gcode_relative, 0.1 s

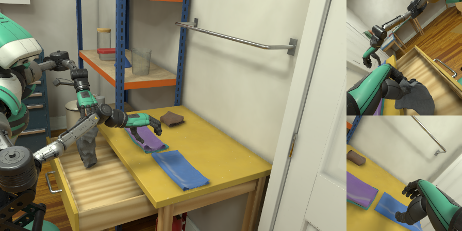R 609 -200 984, 48 11 -87, 85 18 50, 51, tips 15 14 125, 21 79 125, 4 79 125, -13 80 122, -27 82 109. L 370 3 957, 4 -14 -99, -24 96 -15, 2, tips 17 -37 126, 22 -55 127, 4 -53 127, -13 -48 122, -28 -49 109. Base. Camera 385 -1254 1515, 27 89 -38, 96 -26 7

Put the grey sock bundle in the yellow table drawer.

T1 G91 G1 X0.0 Y0.0 Z0.0 A0.0 B0.0 C0.0 S51.1
T2 G91 G1 X-2.5 Y7.2 Z-6.3 A0.0 B0.0 C0.0 S0.0
